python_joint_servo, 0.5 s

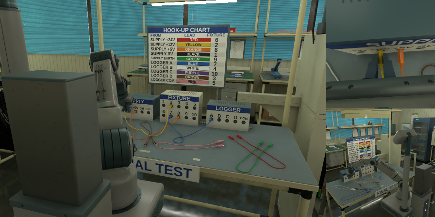R joints -32 50 -15 69 -3 35 29, 756 263 60, 51 -1 -86, -3 -100 -1, 10. Torso joints 414. Base. Camera -499 -311 466, 92 26 -28, 27 -96 0
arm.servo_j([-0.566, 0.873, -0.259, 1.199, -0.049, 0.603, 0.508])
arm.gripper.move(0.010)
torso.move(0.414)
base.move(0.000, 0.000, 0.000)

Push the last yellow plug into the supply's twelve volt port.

arm.servo_j([-0.576, 0.871, -0.270, 1.204, -0.053, 0.607, 0.520])
arm.gripper.move(0.028)
